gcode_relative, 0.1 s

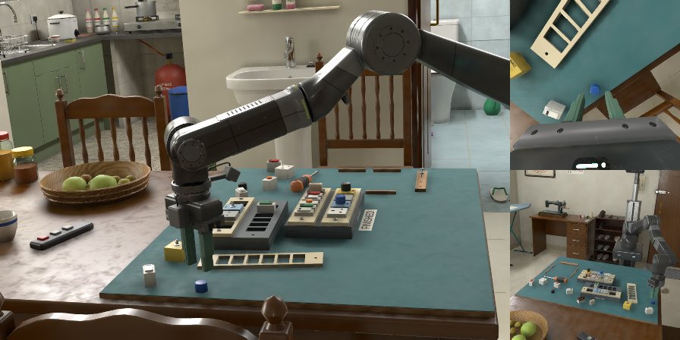R 778 202 70, -1 0 -100, -80 59 0, 38. Base. Camera 413 1401 573, 20 -94 -26, -98 -19 -7

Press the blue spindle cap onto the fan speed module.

G91 G1 X0.5 Y0.8 Z-9.5 A0.0 B0.0 C0.0 S41.1
